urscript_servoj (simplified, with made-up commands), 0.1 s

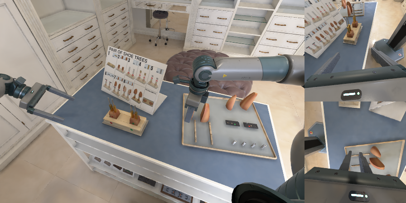R joints 83 64 -92 128 -98 85 18, 466 -322 149, 1 0 -100, 72 -69 0, 30. L joints 77 29 -90 36 139 -90 73, 721 220 134, -24 -75 -62, -95 30 0, 128. Torso joints 812. Base. Head -19 46. Camera 133 -27 678, 65 -23 -72, -33 -95 0
right: servoj([1.4469, 1.1186, -1.5989, 2.2350, -1.7063, 1.4866, 0.3200])
right: rq_move(195)
left: servoj([1.3356, 0.5112, -1.5722, 0.6288, 2.4261, -1.5689, 1.2695])
left: rq_move(0)
set_torso([0.812])
set_base([0.000, 0.000, 0.0000])
set_head([-0.3331, 0.8011])

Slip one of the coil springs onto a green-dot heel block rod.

right: servoj([1.4177, 1.2772, -1.6325, 2.2832, -1.7460, 1.4409, 0.2236])
left: servoj([1.3322, 0.5071, -1.5725, 0.6202, 2.4255, -1.5698, 1.2640])
set_torso([0.815])
set_base([0.000, 0.000, -0.0003])
